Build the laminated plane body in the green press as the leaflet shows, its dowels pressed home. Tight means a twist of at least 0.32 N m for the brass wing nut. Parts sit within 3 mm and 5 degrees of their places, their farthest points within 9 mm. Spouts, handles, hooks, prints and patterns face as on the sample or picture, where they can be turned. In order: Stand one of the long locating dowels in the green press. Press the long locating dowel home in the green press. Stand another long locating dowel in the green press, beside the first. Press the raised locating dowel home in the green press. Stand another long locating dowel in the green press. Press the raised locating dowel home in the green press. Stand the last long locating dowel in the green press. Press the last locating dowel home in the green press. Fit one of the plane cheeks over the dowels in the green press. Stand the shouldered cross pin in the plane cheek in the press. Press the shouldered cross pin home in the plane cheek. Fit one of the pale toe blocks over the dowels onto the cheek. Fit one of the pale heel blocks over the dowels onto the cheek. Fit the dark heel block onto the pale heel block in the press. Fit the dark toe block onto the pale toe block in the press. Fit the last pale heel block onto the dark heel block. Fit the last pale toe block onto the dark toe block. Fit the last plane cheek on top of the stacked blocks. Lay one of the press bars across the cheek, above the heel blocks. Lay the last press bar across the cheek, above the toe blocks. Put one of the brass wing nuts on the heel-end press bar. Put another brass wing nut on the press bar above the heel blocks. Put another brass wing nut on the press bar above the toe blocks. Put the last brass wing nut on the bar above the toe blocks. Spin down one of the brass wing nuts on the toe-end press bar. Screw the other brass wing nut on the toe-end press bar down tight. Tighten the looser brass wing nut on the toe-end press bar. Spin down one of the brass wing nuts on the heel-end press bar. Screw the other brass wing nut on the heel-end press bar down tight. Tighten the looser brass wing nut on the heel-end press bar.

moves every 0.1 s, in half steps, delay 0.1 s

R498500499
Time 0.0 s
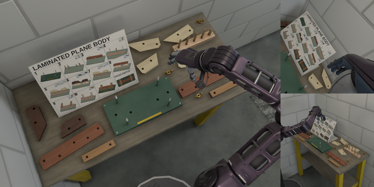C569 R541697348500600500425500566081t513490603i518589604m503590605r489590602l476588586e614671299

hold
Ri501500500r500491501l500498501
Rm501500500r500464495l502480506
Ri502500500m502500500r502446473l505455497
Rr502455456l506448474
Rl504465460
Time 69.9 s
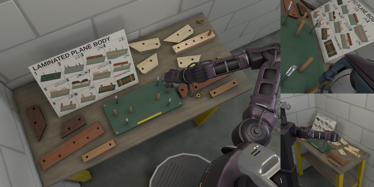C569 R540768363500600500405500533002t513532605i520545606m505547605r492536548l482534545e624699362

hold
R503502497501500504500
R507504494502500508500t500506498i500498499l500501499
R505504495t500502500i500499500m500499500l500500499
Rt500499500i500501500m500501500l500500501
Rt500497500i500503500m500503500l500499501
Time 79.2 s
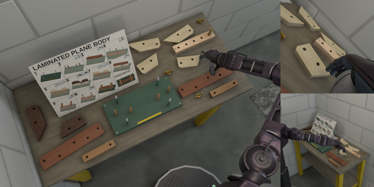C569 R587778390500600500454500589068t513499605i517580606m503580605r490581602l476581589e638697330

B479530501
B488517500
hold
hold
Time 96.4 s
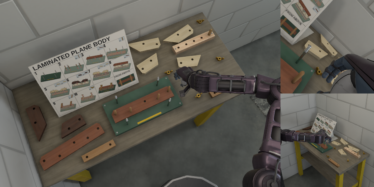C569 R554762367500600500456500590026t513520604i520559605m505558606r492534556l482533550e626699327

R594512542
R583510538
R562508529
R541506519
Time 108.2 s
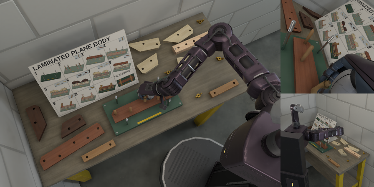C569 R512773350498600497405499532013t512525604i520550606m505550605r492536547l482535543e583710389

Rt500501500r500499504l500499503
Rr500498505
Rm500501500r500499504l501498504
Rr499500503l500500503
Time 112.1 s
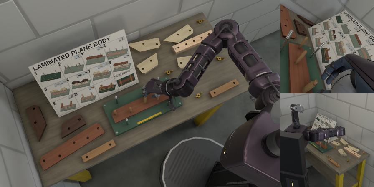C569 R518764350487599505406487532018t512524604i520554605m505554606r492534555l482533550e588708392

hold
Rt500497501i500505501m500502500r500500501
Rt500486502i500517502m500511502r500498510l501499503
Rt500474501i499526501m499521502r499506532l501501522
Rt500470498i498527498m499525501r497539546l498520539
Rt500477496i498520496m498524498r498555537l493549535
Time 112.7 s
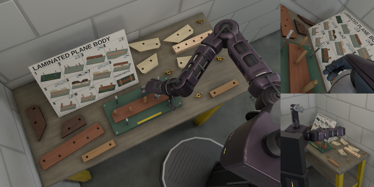C569 R517764350487599505406487532052t512507607i520574608m505568608r491533576l483530562e588708392

Rt500488497m499517497r499550516l493551517
Ri499505499l496538498
Rm500504499r500510498l500513495
Rl501505498
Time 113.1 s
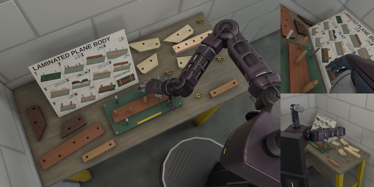C569 R518764350487599505406487532081t512490603i518590604m503589605r490587603l476583588e588708392

Rl500503499
Rl500503498
R499492504500502498500t500507502i500496501m500499500r500495500l500498501
R499480515500506498500t500512503i500493502m500497501
R502470534500512498500t500508501i500492501m500494500l500496502
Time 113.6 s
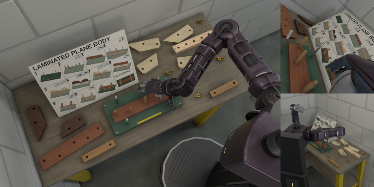C569 R517763350488599504406487532081t512490603i518589604m503589605r489589602l477585587e588708392

R504468554497518497500i500494500r500496500e527468512
R505468573497526497500m500496500r500496500
R504472589497532495500t500498500i500501500m500499500r500496500
R504478598496534493500t500505500i500498500m500497500
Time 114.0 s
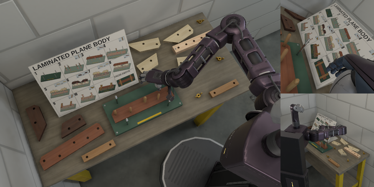C569 R518757361490599504410490543070t512499605i517580605m503584605r490583602l477580590e593702394

R505486601496534493500t500501500i500499500m500497500
R503510594499532494500t500504500i500497500m500499500
R502544580499526496500t500497499i500501500m500498500e511512502
R504570569497524497500m500499500e500522498
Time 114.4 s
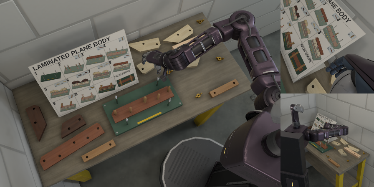C569 R519756383496600503424495565066t512501605i517578605m503581605r490581602l477580590e599701395

R505580565497522497500
R503578559497520497500t500499500
R504570552500518498500
R503554538500514498500
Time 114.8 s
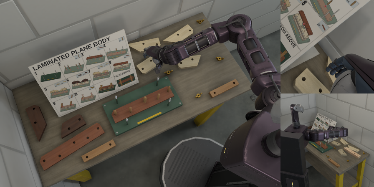C569 R520771395499600501434499575069t512499604i517580605m503580605r490581602l477580590e599706395

R502536526500510500500
R499520515500506500500
R501508506
hold
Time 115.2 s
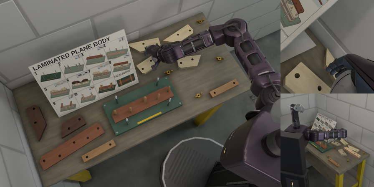C569 R520779402500600500440500580069t512499604i517580605m503580605r490581602l477580590e597710394

hold
R499498496
R499500496
R498514499500502500500
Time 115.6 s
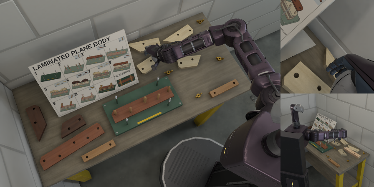C569 R520780402500600500440500580069t512499604i517580605m503580605r490581602l477580590e597710394

R498530499
R498538499
R500538498e488514494
R500534498
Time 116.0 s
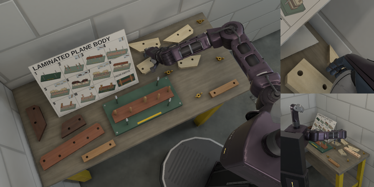C569 R520786402500600500441500580069t512499604i517580605m503580605r490581602l477580590e596713393

R500526498
R501516498
hold
hold
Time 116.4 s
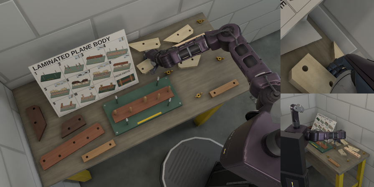C569 R520791402500600500441500580069t512499604i517580605m503580605r490581602l477580590e594715392

Rt500506500i500495500m500495500r500496500l500495502
hold
Rm500495500r500496500l500495502
Rt500505500i500495500m500495500r500496500l500495501
Rt500505500i500495500m500495500r500496500l500495500
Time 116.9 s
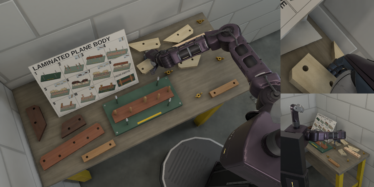C569 R520791402500600500441500580059t512504604i517575605m504576605r490577602l477575592e594715392

Rt500502500m500495500r500496500
Rt500506500i500498500m500499500r500494500
Rt501518499i500493500m500497500
Rt502529496i500489499m500495499r500497500
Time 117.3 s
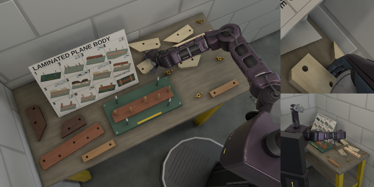C569 R520791402500600500441500580056t512504604i517572605m504572605r490572602l477570592e594715392

Rt502530495i500487499m500494499
Rt501530495i500485499m500491499r500496500l500498500
Rt500528495i500484499
hold
hold
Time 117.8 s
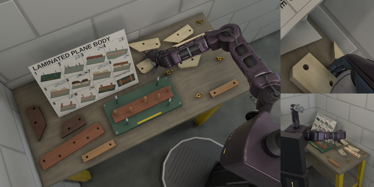C569 R520791402500600500441500580053t513507605i517573605m503573605r489573602l477569592e594715392

R501478498
R501456496500496500500
R502440489500482500500
R504438483500470500500
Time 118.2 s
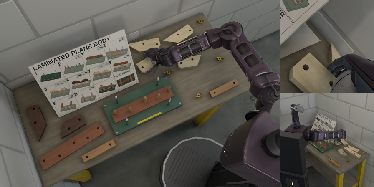C569 R520785402500600500439500579053t513507605i517573605m503573605r489573602l477569592e595713393

R505438476500462500500
R506438474500460500500
R506438474500458500500e535462510
R505438476500458500500t499529495e529462508
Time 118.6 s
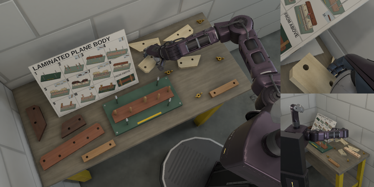C569 R521773398500600500420500560053t513507605i517573605m503573605r489573602l477569592e602707395

R505438476500460500500e526462506
R505440476500460500500
R504444474500458500500
R505448476500458500500
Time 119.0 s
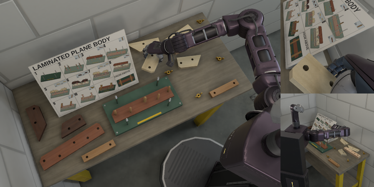C569 R522761393500600500406500535053t512507605i517573605m503573605r489573603l477569592e607699397

R505462476500458500500
R505474476500458500500
R504486474500460500500
R504492474500460500500
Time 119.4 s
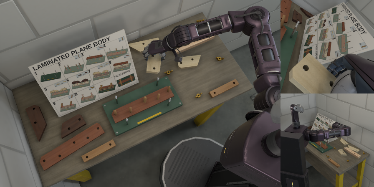C569 R523754389500600500400500505053t512507605i517573605m503573605r489573603l477569592e611696397

R505498476500460500500
R505500476500458500500
R504502474500458500500
R504502474500458500500
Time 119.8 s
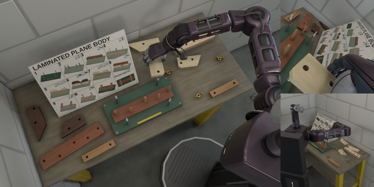C569 R523753384499600500403499477053t512507605i517573605m503573605r489573603l477569592e611696397

R504500474500458500500
R505500476500458500500
R505500476500458500500e485502499
R505500476500460500500
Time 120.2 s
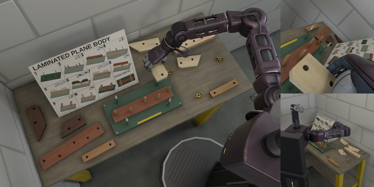C569 R524754380499600500414499450053t512507605i517573605m503573605r489573603l477569592e609698397

R504500474500460500500
R506502474500458500500
R505500476502458500500
R505500476502460500500
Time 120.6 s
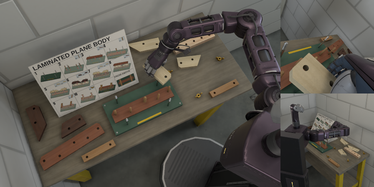C569 R525754375499600499432499427053t512507605i517573605m503573605r489573603l477569592e605699396

R504500474500460500500
R504500474500460500500
R506500474500458498500
R504500474500458500500e468502493
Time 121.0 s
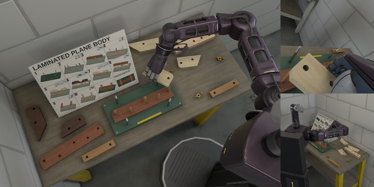C569 R526754370500600500456500410053t512507605i517573605m503573605r489573603l477569592e600701396

R505500476500458500500e470500493
R505500476500460500500e471500492
R505500476500460500500e467498491
R504500474500460500500e469488491
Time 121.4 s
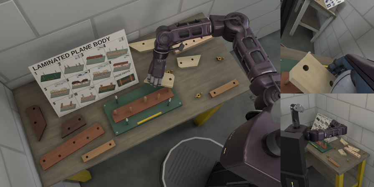C569 R527755366500600499483499401053t512507605i517573605m503573605r489573603l477569592e594701394

R504500474502460500500e465474490
R504500474502460500500e462470488
R507500476500458500500
R507504476500458500500
